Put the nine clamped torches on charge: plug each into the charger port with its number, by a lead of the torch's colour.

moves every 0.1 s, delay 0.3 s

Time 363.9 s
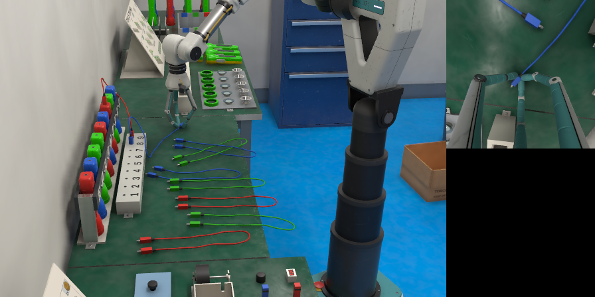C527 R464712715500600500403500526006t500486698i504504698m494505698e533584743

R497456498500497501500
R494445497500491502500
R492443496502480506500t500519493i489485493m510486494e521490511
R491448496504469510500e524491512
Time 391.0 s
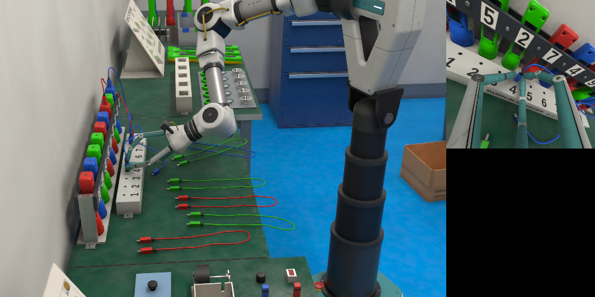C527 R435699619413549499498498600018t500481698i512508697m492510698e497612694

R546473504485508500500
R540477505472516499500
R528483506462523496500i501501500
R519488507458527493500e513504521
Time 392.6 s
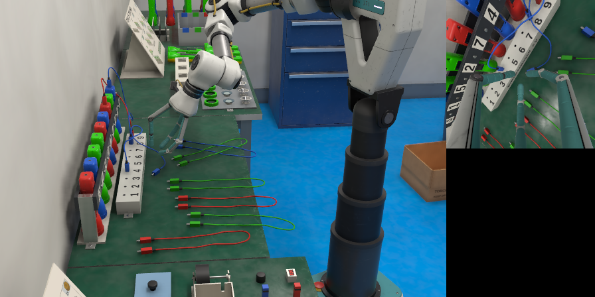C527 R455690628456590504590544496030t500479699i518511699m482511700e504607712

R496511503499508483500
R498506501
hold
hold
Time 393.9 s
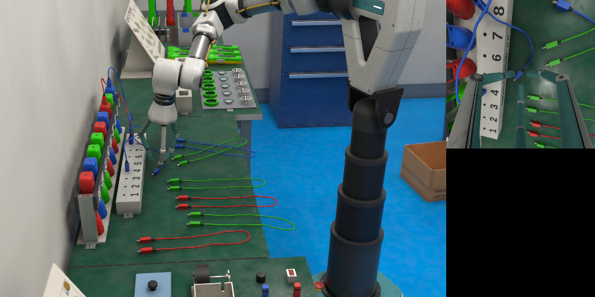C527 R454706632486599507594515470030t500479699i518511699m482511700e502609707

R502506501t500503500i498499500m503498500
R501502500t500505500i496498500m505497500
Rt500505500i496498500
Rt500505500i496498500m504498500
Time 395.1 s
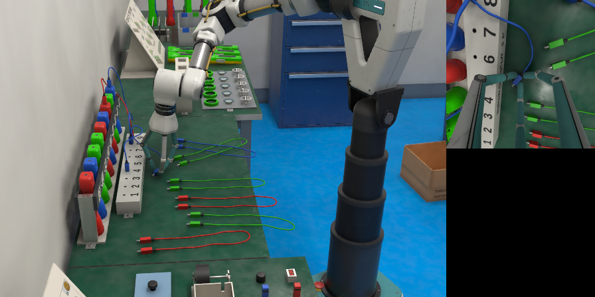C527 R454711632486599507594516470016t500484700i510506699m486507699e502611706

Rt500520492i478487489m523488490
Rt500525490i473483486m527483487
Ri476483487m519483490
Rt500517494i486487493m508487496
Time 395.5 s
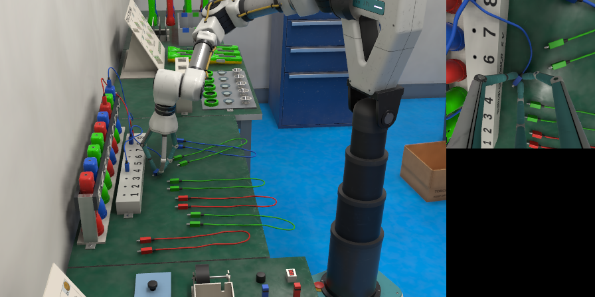C527 R454712633486599507594516470007t500487699i505505697m494507697e502611706

Ri487487493m507487496
Rt500518493i486486492m509486494
Rt500521492i483484490m512484492
Rt500517494i488486493m508486495
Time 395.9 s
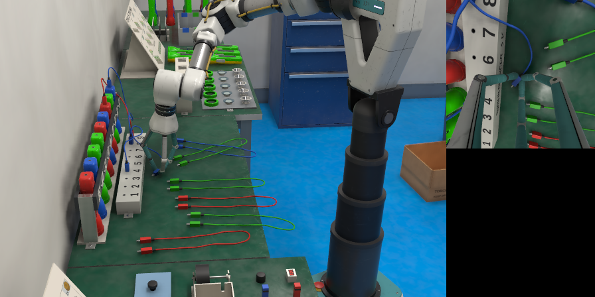C527 R454711633486599507594516471006t500487698i504505697m494506697e502611706

Rm507486495
Rt500518493
Ri489486494m507485495
R501497499
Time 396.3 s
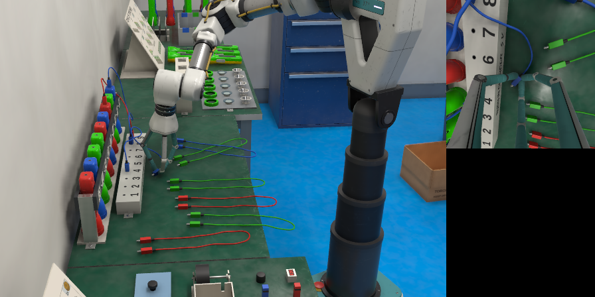C527 R454711633486599507594516471006t500487698i504505697m494506697e502611706

R501487499
R501474499
R500457500t500520493i491485494m507486495
R500444500
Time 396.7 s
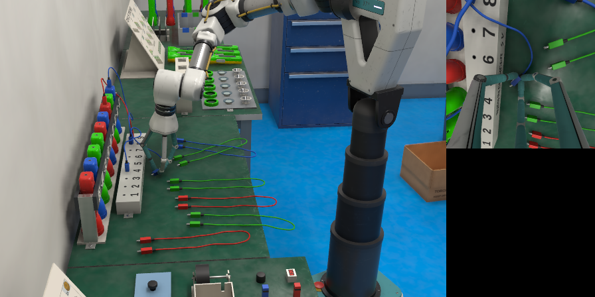C527 R454711632486599507594516471006t500487698i504505697m493505697e502611706

R498432499501499500500
R498426500501497499500t500521492i493485494m507486495
R497423500501493499500e496468507
R496422501502488499500e497469507
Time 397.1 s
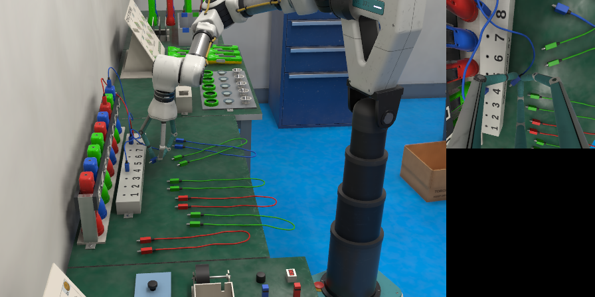C527 R453696632486599507594516471006t500486699i504504697m493504697e502605709

R495423503503481498500e497470505
R494426503505473498500t500520493i494484495m506486496e497473503
R493431505507466500500
R493439506509461502500
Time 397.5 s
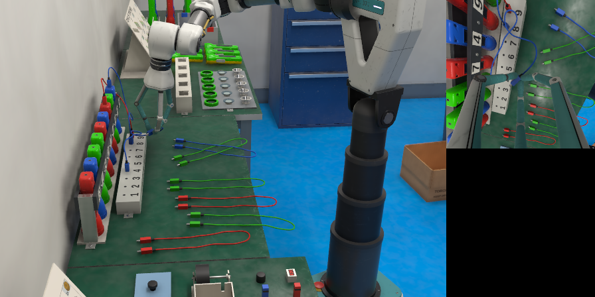C527 R452671633486599507597515482006t500487699i504504697m493504697e500596711

R493449507513459507500t500518494i484489492m515491493
R493461508516460512500
R493472508519461516500
R492481509522462517500
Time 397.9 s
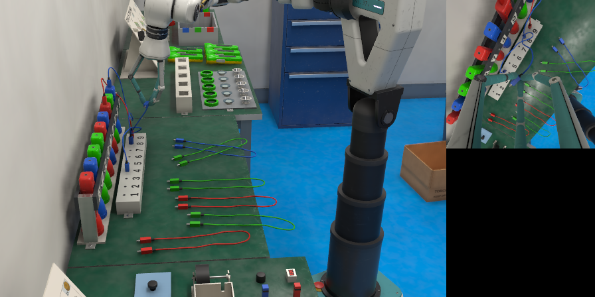C527 R449651635481598509596517522006t500486699i504504697m493505697e500589712

R490490509525463518500
R488497509527465517500
R486504508529466517500
R483508508531468516500
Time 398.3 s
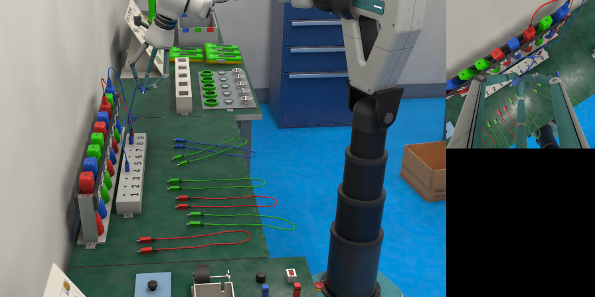C527 R444644639458589517574522564006t500487699i503505697m493506697e501587713

R480513508534470516500e500510498
R476517507535474517500e499513497
R467523507533480522500t500519493i484487491m516489492e496516490
R460527506529486526500e495523486
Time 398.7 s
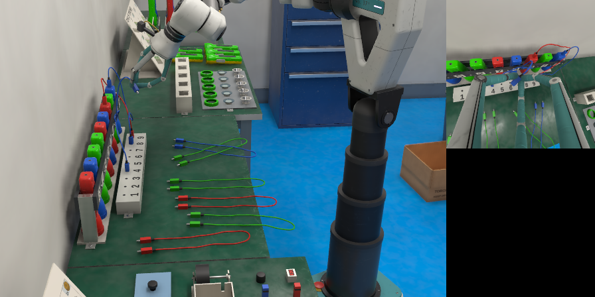C527 R437645642436572525543506590006t500487699i503505697m493506697e501590713

R456527506521491524500t500521492i481485489m519487490e495522485
R456525504513495519500t500523491i478483487m521485488e495519485
R462519504t500521492i480485489m519487490
R470515504502499506500t500517494i485488492m514490493
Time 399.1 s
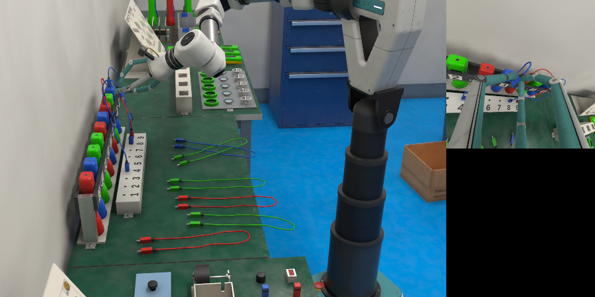C527 R423652645417545532527483595006t500487698i503506697m494506697e499596708

R482508503
hold
R498500501
hold
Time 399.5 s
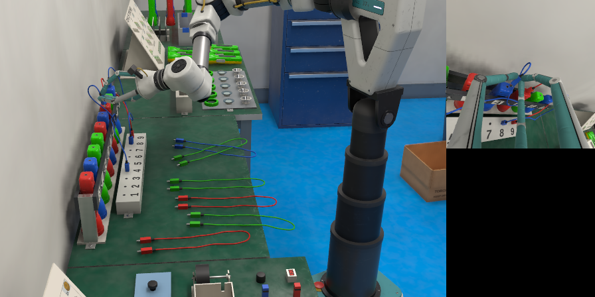C527 R412657647412535533527481594006t500487698i503506697m494506697e498600705

R501499500
hold
R501499499501500500500
R501504498503499500500
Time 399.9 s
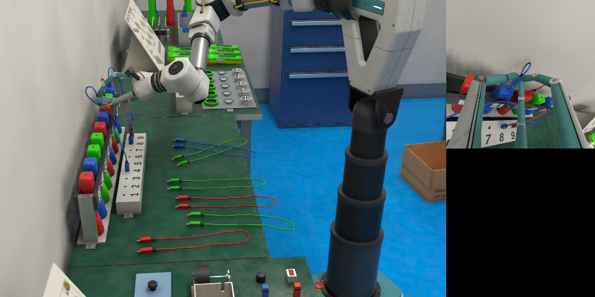C527 R411657647412535532527481594006t500487698i503506697m494506697e498600705

R501510498505498499500
R499513500
R498512502503499499500
R499510502
R501508501
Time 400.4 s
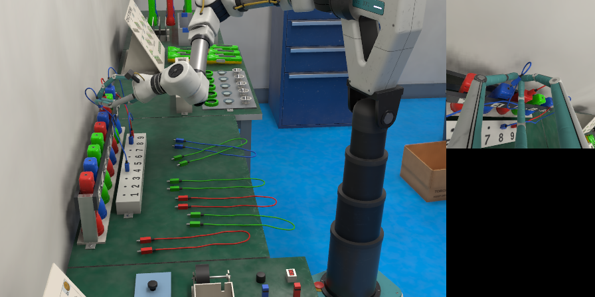C527 R411660646412534532526477594006t500487698i503506697m494506697e497601704

R503506499
R505505498500500499500
R506504498499500498500t500519493i481485490m516487492
R507502498499500496500t500522492i478483488m518485491
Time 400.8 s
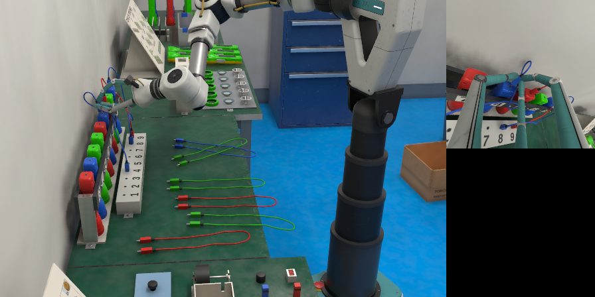C527 R410663647412534533526476594006t500488698i504506697m494506697e497602703

R508502498498500495500t500524490i475481485m520483488
R508501498498500494500
R507501499498500494500m520483489
R507502499i476482487
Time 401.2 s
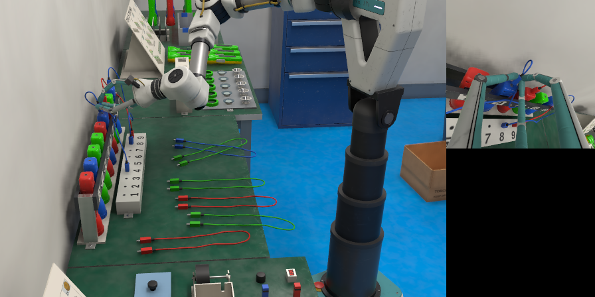C527 R411663647413536532525477594005t500488698i504506697m495506697e497602703

R506502499499500496500
R505502499
hold
hold
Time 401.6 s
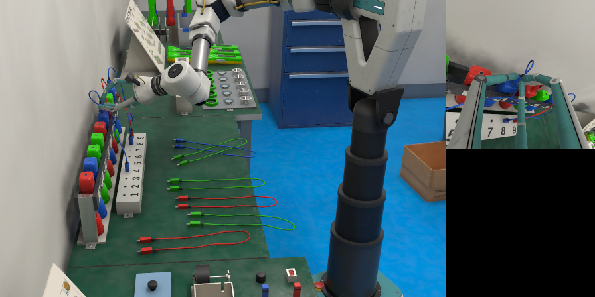C527 R413663646414540532524477594005t500488698i503506697m494506697e498601704

hold
R504503499500500500500t500527489i472478483m526480485
R504504499500500501500t500528488i471478482m527480484
R504505499t500529488
R504507499500499501500
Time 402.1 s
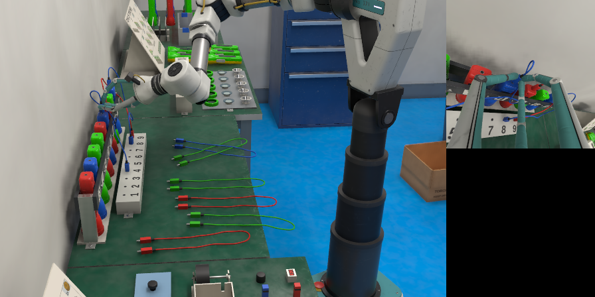C527 R413663646414541532524477594005t500488698i503506697m494506697e498600705

R504508499
R504510500
hold
hold
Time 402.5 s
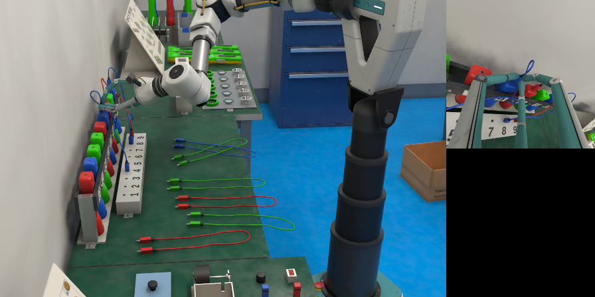C527 R413663646413538532525478594005t500488698i503506697m495506697e498601704

hold
hold
R503503500
R503501500t500522492i478482488m520484489
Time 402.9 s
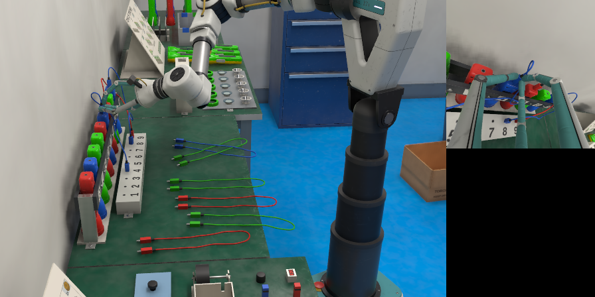C527 R413664646413538531524478594005t500488698i503506697m495506697e498602704

R503500500t500507498i492494497m507494497
Rt500499500i501500500m500501500
Ri501501500m499501500
Rt500499500i501501500m499501500
Rt500499500i501500500m498500500
Ri501500500
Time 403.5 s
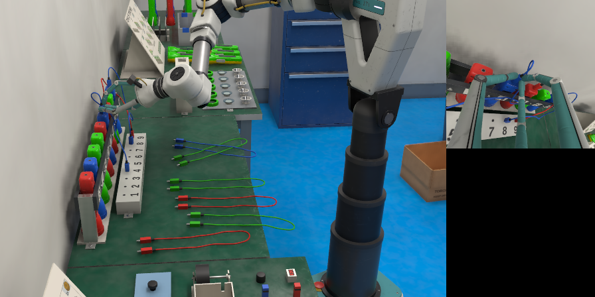C527 R413664646413539531524478595009t500486699i505507698m494507698e498602704

Rt500499499
R503497499t500499499i502500500m499501500
R512493496t500494500i509503501m493503501
R524487492t500494501i510503501m492503501
R539483487t500497501i508502501m493502501
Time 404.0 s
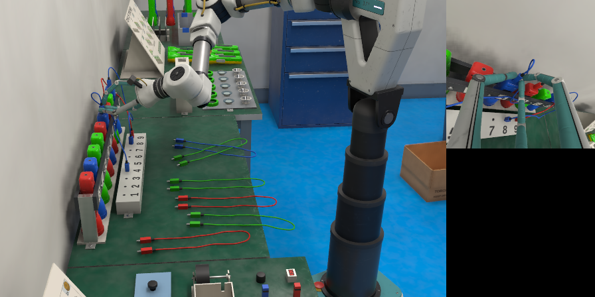C527 R414665646414539531524478595013t500484698i507508698m492508698e498602705

R550481485498501499500m496501501
R552485488488505491500i502500501
R548490493477510484500
R539495499467517480500m499500500
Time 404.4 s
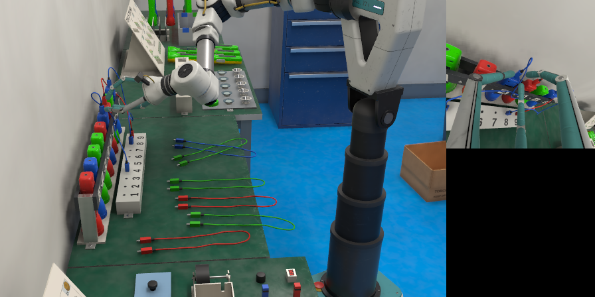C527 R423661643414540531524478595028t500478699i517511699m483511699e498601705

R532500502462523479500e513485526
R525504504461528480500e513484525
R522507505462532480500
R521510507464535480500
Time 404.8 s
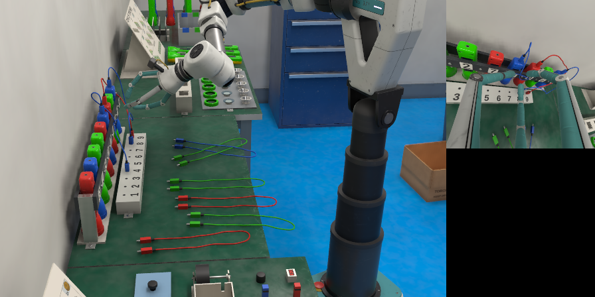C527 R437661642428563527536502593030t500479699i518511700m482511699e501599711

R520512508467537479500
R519515510470539478500
R519518511473541477500
R519520512477542476500
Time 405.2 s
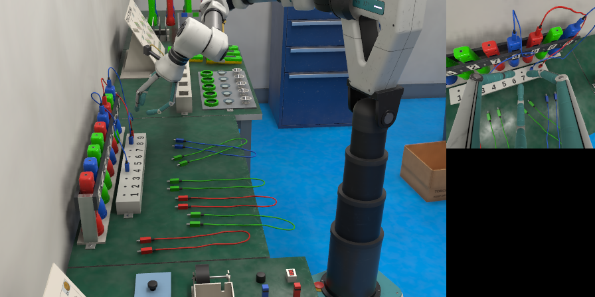C527 R445665643452586518569524568030t500479699i518511700m482511699e505595718

R519523512480544476500
R519526513484546479500
R520529513488548483500
R521530514492550490500
